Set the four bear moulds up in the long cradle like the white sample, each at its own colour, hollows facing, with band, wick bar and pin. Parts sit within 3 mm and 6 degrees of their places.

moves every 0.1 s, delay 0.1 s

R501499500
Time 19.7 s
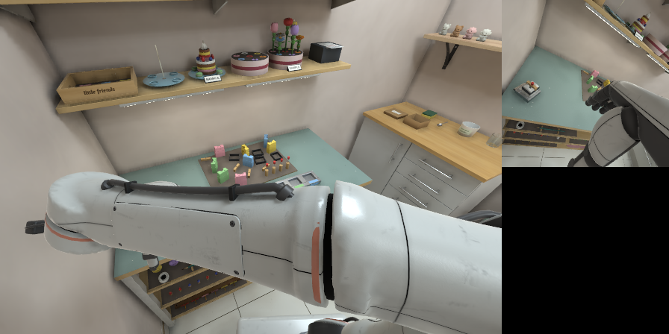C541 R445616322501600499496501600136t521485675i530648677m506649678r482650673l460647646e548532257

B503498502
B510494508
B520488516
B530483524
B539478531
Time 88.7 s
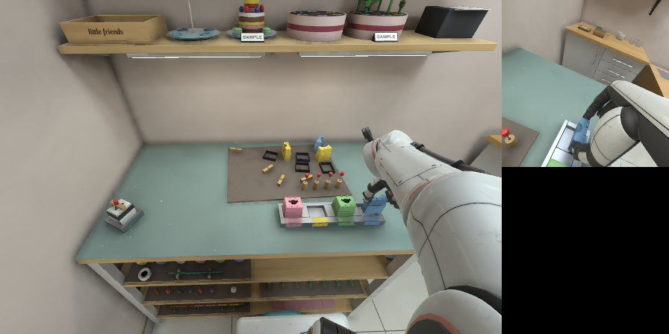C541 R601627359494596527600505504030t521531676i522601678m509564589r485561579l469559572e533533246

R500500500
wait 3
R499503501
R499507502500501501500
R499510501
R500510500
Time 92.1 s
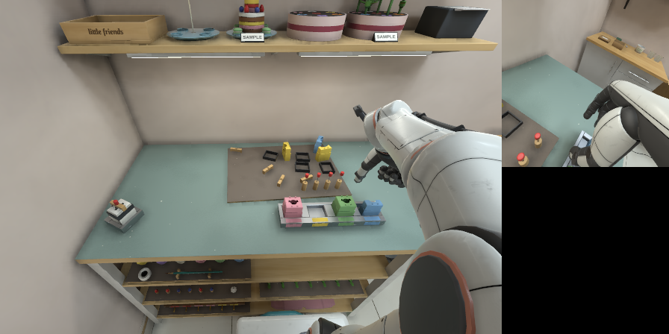C541 R597617377489597521597506524042t521523676i522610678m509561605r486557593l469555584e537531256

R489498557499480499500
R489499556500481500500
R489499555500481499500
R489500554500481499500
R488502554500482499500
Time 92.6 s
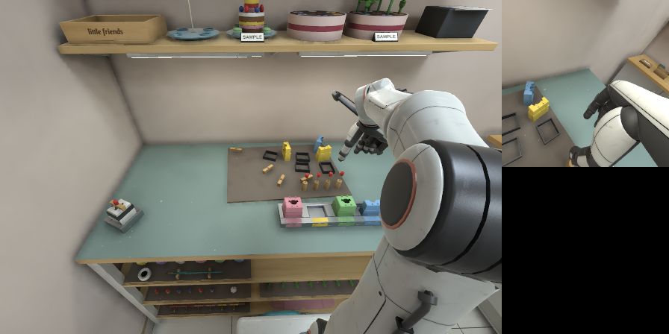C541 R590616407484598511582506558042t521522676i522610678m509561605r486557593l470555584e545534279

R488504555501483499500
R489505554501484499500
R489507554501484499500
R489510552501485499500
R490511546501488499500
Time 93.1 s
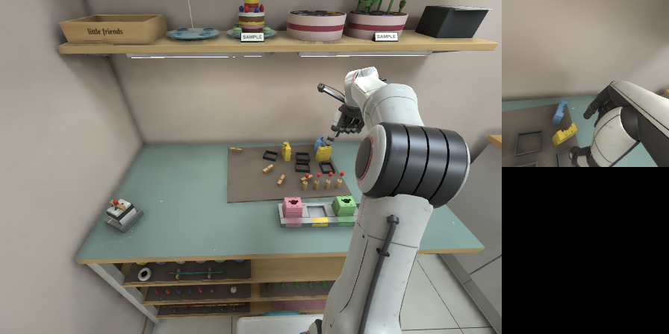C541 R584619436484599503558507581042t521522676i522610678m509561605r486557593l470555584e552545305

R491510539502490499500
R494507528502493499500
R497505517502496500500
R499501507
hold
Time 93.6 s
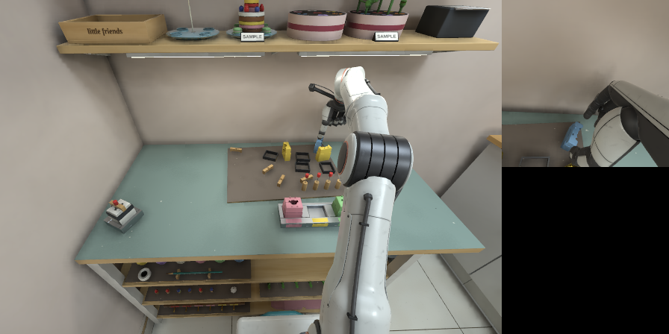C541 R579624455485599500543506590042t521522676i522610678m509561605r486557593l470555584e554559322

hold
hold
hold
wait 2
R500498499
hold
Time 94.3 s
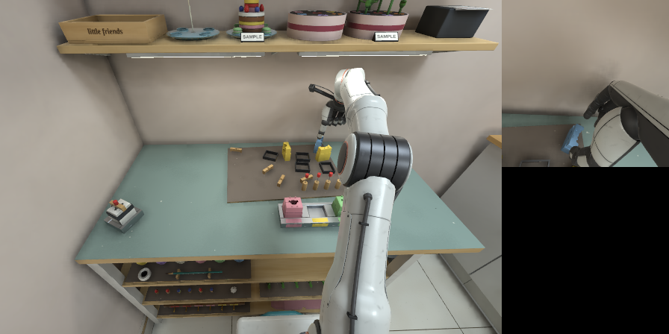C541 R579624455485599501543505590042t521522676i522610678m509561605r486557593l470555584e555558322

hold
hold
R499504499
R499511499
R499519500
R499522500t500504500i500498500
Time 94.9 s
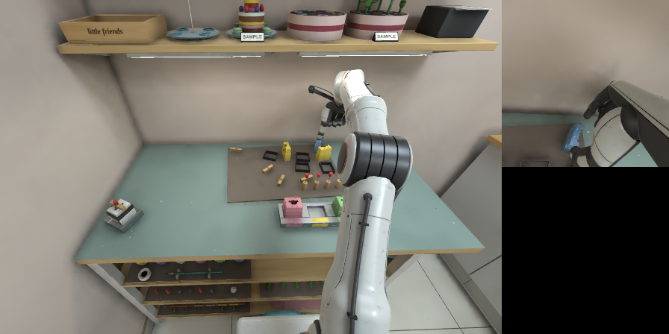C541 R579626455485599501543506590042t521522676i522610678m509561605r486557593l470555584e554558322

R499518499t500506500i500492500
R500512499i500490500
R500505499t500505500i500496500
Rt500504500i500501500
Rt500504500
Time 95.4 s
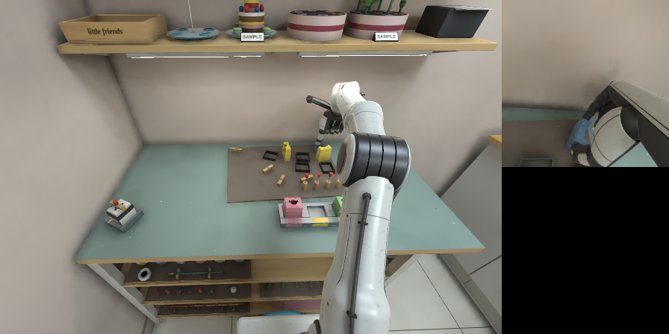C541 R579635456485599501543505590032t521528676i522602678m509561605r486557593l470555584e555559322

Rt500501500i500497500
Rt501507499i501490499m500500498r500500498l500500498
Rt501514497i501484497m500499495r500500496l501500496
Rt501517497i501483497r500500496
Rt501518497i501483497m500500495r500500496l501501496
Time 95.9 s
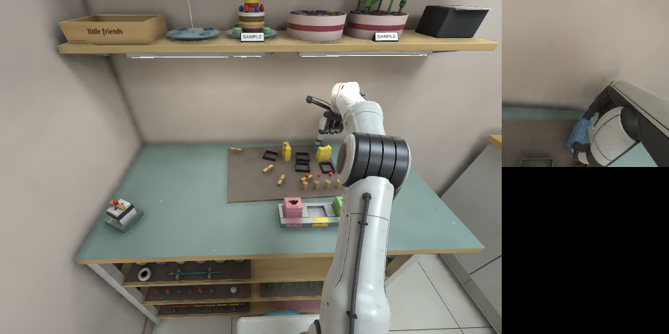C541 R579635456485599501543505590029t521531676i522601678m509561602r486557591l470556582e554559322

R500498499m500500495r500500496l501501496
R500494499r500500496
R499488499500501500500i503483496m500500496r500501496l500501497
R497476497502505503500t501515497m500500496r499501496l500501497
R493466493504509506500t501514497i503485496m500500496r499501496l500501497
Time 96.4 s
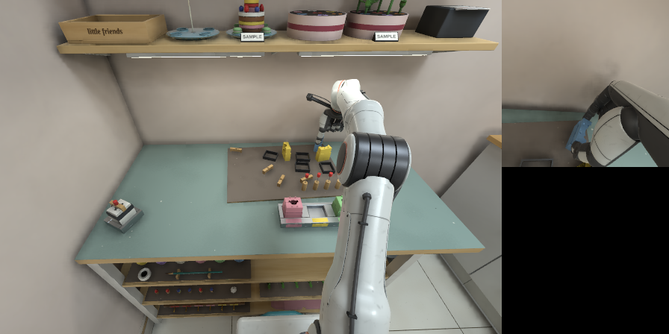C541 R579632456484599502545505589028t521531676i521601678m509561595r486558585l470557577e554559322

R492457485505514507500t501516497i502484497m500501496r499501496l500501497
R492455476505518508500t501517497i502483497
R496459466505519507500m500502498r500502498l500501498
R501466457504518505500m500502498r500502499l500501499
R507474448502517502500r500502499
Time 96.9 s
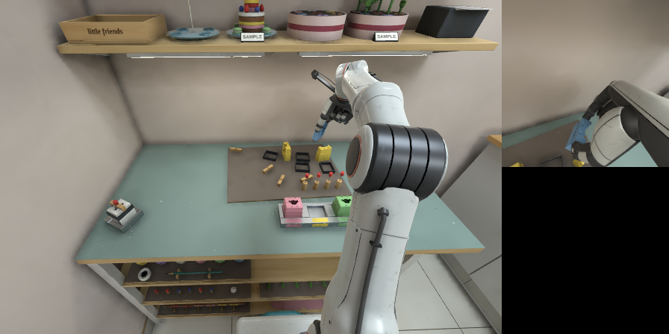C541 R575610444474595518569505572029t521531676i522601678m509563590r486559580l469559573e550546307

R513483443499516500500r499502499
R517492440497515499500
R519498439495514498500t501515497i501484496
R520503439494514497500
R521506439493513497500
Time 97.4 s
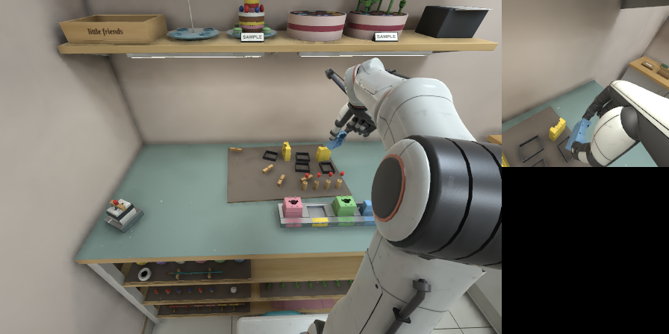C541 R584604414481595525587504549030t521531676i522601678m509564589r485561579l469559572e544534280

R522511441492513498500t501517497
R522516442492513498500
R521523443492514498500
R520528446492515498500
R517533455493515499500
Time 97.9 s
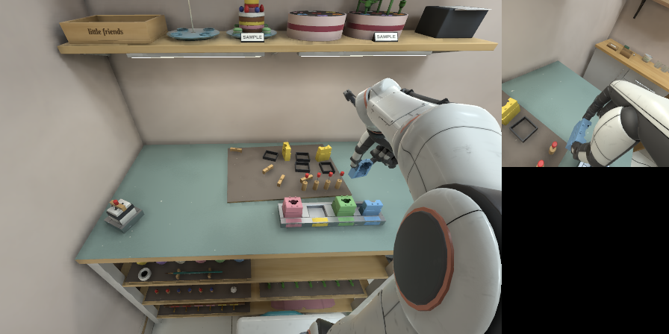C541 R596613383490598518597505524030t521531676i521601678m509564589r485561579l469559572e540531262

R513534464495515499500
R508529476496512499500
R503518487497507499500
R501509494
R500503498
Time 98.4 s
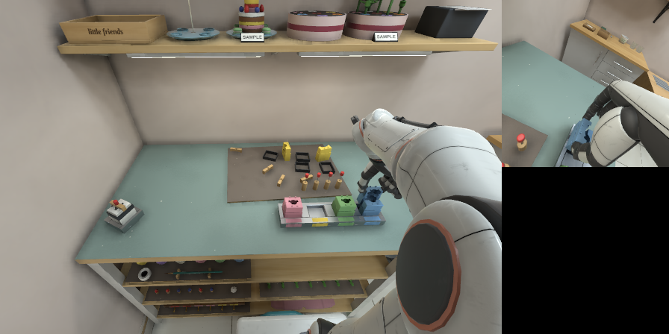C541 R601627368495599514600505504030t521531676i521601678m509564589r485561579l469559572e539531259

hold
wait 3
R500500500
hold
hold
hold
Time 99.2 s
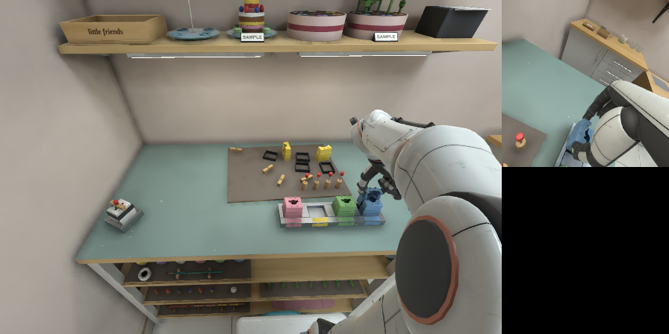C541 R601627368495599513600505504030t521531676i521601678m509564589r485561579l469559572e539531260

R500503496
R500507493
R500509494
R500509498
R500510500
R500511500t500517496i502483496
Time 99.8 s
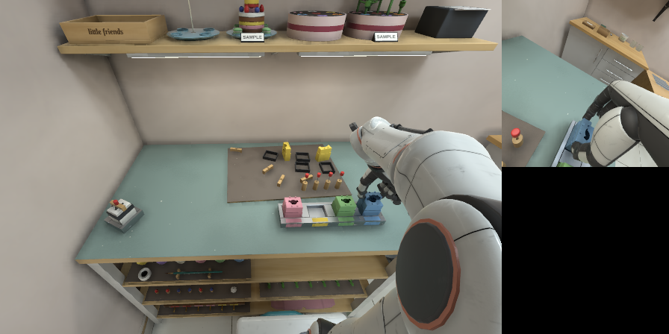C541 R601631367495599514600505504030t521531676i521601678m509564589r485561579l469559572e539531260

R500508500
R500505499
hold
hold
hold
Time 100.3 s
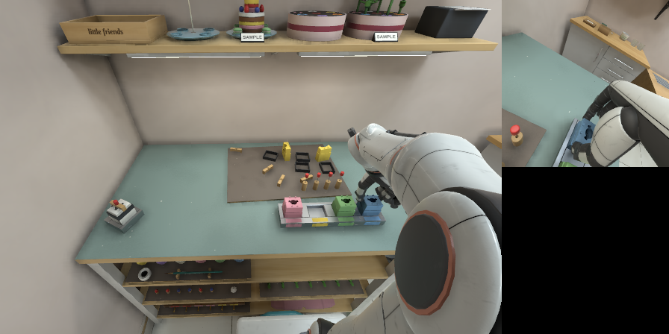C541 R601635367495599514600505504030t520531676i521601678m509564589r485561579l469559572e539531261

Rt500509499i501491499
Rt500499500i500499500
Ri500501500
R499501500t500498500i500501500
Rt500498500i500502500
Rt500498500i500502500
Ri500502500
hold
R500497500i500501500m500498507r500498506l501498505
R500492500m500499508r500498505l500498504
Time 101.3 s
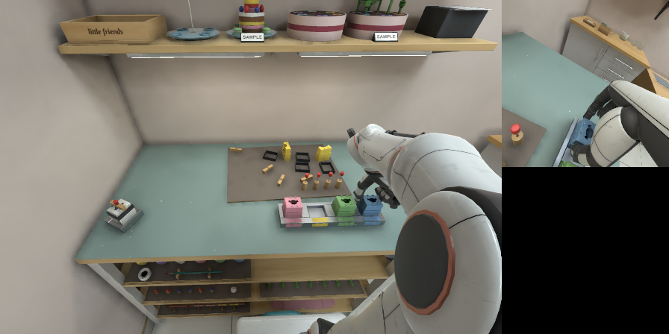C541 R601635367495599513600505504036t520527676i521605678m509564589r485561579l469559572e539531261

R500486499t501499500m500499508r501497509l500497508
R500481499i501501500m499500509r500499506l500499505
R500477503500499500500t501496500i501505500m499500508r500500505l501500504
R498474510m500500507r500500503l501500502
R494476524500497501500i500503500m500500503r500500503l501500502
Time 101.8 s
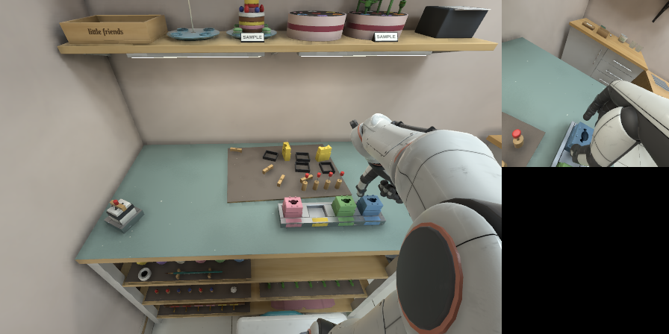C541 R601627367495599514600505504037t521526676i521607678m509562602r486558589l469556581e538531259

R489481543500495501500r500500503l501500502
R486488556500494500500r500500502l501500502
R484492561500494500500r500499502
R483496563500494500500l500499501
R484499562501493500500l500499501
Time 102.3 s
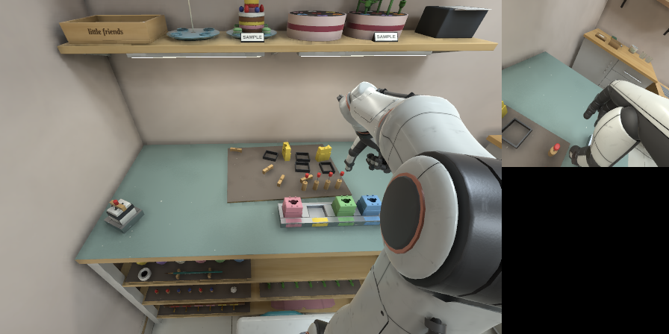C541 R594618391493599512599505513041t522523676i522610678m509562605r486558593l470556584e543532275

R484503561502493501500
R484506561502494501500
R485510557502495500500
R486512552502495500500
R489510542503496500500
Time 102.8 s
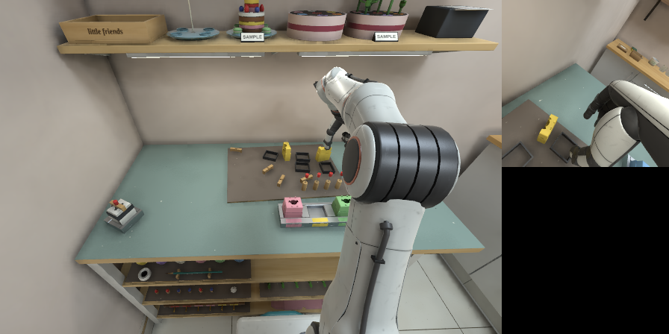C541 R585620424491599510597506524041t522523676i522610678m509562605r486557594l469555585e545542302

R493507528
R497503514502499500500
R499501505
R501499500
hold
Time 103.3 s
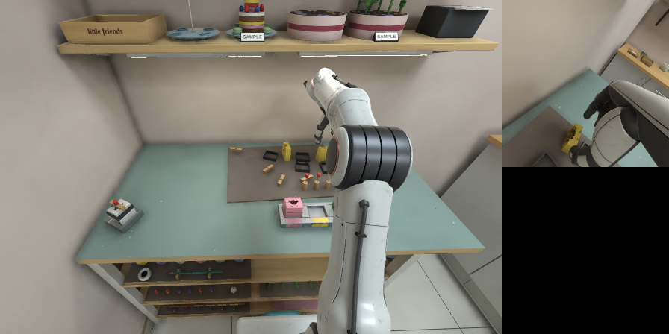C541 R581624438491599511596506528041t522523676i522610678m509562605r486557594l469555585e545550313

hold
hold
hold
R500498499
hold
hold
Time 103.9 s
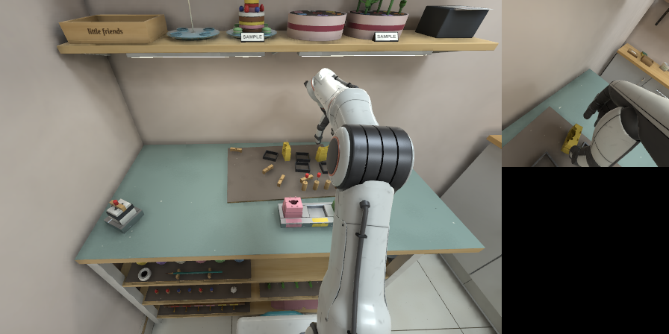C541 R581624438491599512596505528041t522523676i522610678m509562605r486557594l469555585e545549313

hold
R500504499
R500511499
R500519499
R500523498t500503500i500497500
R500519499t500505500i500492500
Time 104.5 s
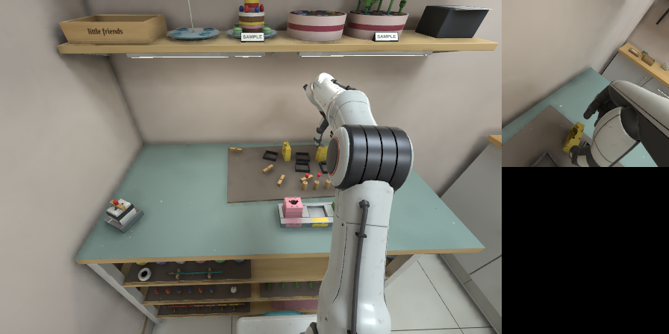C541 R581629438491599512596505528041t522523676i522610678m509562605r486557594l469555585e545550314

R500512499i500490500
R500505499t500505500i500495500
Ri500499500
Rt500504501i500501500
R500499499t500501500i500496499
